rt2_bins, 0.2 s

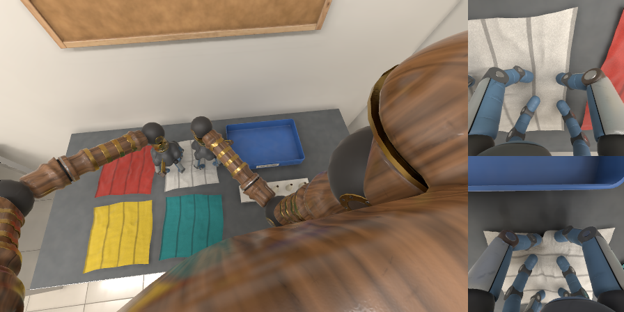R 527 -118 839, 0 0 -100, -40 92 0, 51, tips 0 -25 179, 35 0 179, 0 45 179, -38 0 179. L 583 51 839, 0 0 -100, -40 92 0, 50, tips 0 39 179, 45 0 179, 0 -30 179, -46 0 179. Base. Head -28 64. Camera 90 -28 1761, 38 -20 -90, -46 -89 0

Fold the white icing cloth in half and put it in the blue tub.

0 128 128 128 128 128 128 196 128 131 128 128 128 128 128 128 128 128 128 128 128 128 127 128 128 128 196 128 128 128 128 128 128 128 130 128 128 128 128 128 128 128 128 128
